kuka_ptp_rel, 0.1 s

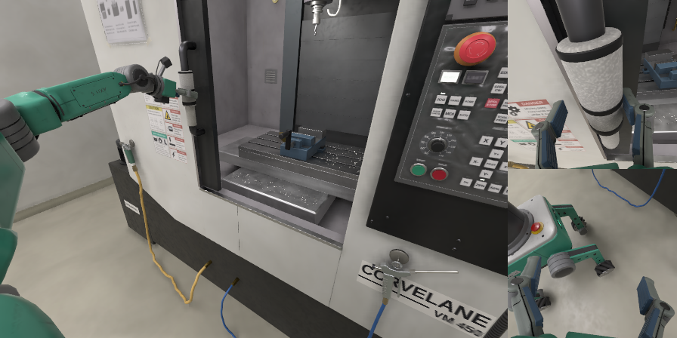R joints 43 56 53 91 49 -18 16, 210 -299 487, 15 69 -71, 74 -55 -38, 116. L joints 133 74 54 62 105 28 -8, 640 783 1199, 93 18 -31, 19 -98 0, 74. Torso joints 280. Base. Head 38 26. Camera 115 54 1315, 71 55 -44, 61 -79 0

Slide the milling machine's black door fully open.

R: PTP_REL {A1 0.00, A2 0.00, A3 -0.04, A4 -0.04, A5 -0.03, A6 -0.08, A7 0.04}
L: PTP_REL {A1 0.33, A2 0.14, A3 -0.15, A4 0.32, A5 -0.45, A6 0.09, A7 0.38}
L: GRIP(72.0)
